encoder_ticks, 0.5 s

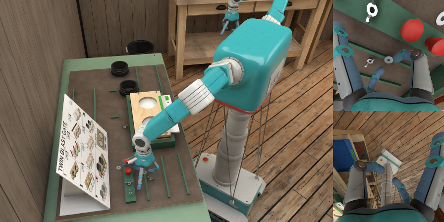R joints 26 107 -19 134 -73 82 51, 288 -399 213, 0 0 -100, -99 11 0, 27, tips 0 -20 111, 96 0 108, 0 21 111, -95 0 110. L joints 64 119 -118 105 -72 38 7, 167 653 33, 0 0 -100, 92 39 0, 29, tips 0 21 111, 96 0 109, 0 -22 111, -96 0 109. Torso joints 483. Base. Camera -357 1322 1135, 40 -63 -67, -83 -55 2
2346,3264,1829,3573,1213,2987,2625,27,0,-20,111,96,0,108,0,21,111,-95,0,110,2774,3407,706,3238,1225,2479,2122,29,0,21,111,96,0,109,0,-22,111,-96,0,109,483,0,0,2048

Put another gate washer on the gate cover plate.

2347,3264,1829,3573,1213,2987,2625,27,0,-21,111,96,0,109,0,20,111,-97,0,108,2763,3385,692,3227,1232,2451,2121,29,0,21,111,95,0,109,0,-22,111,-95,0,109,483,0,0,2048
